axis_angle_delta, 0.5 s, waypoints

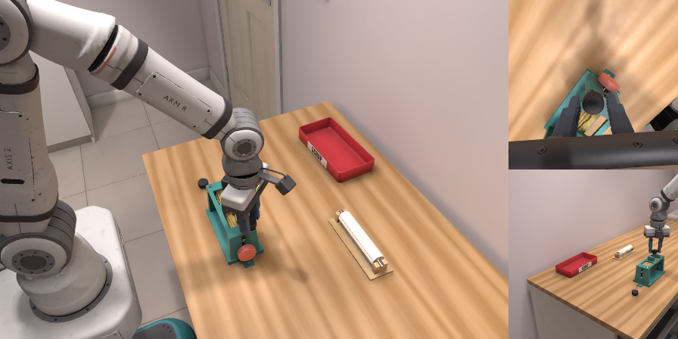R 435 -77 110, 0 0 -100, -77 -63 0, 33. Base. Camera 258 -594 750, 26 69 -68, 91 -41 -7

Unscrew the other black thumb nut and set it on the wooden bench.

position: -0.1 0.0 0.0; rotation: 0.00 0.00 -1.00 60.6
base: 0.0 0.0 0.0
